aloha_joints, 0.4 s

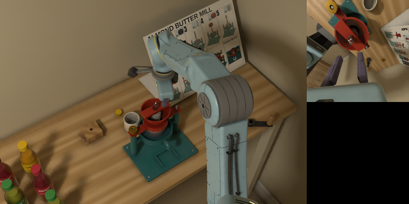R joints 26 21 14 98 -26 73 86, 523 -122 1074, 0 1 -100, 90 -44 0, 37. Torso joints 508. Base. Camera -136 358 2062, 51 -35 -79, -55 -83 1
[0.448, 0.361, 0.248, 1.714, -0.445, 1.273, 1.501, 0.52, 0.508, 0.000, 0.000, 0.000]

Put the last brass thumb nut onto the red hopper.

[0.678, 0.489, 0.305, 1.631, -0.501, 1.238, 0.780, 0.52, 0.507, 0.000, 0.000, 0.000]
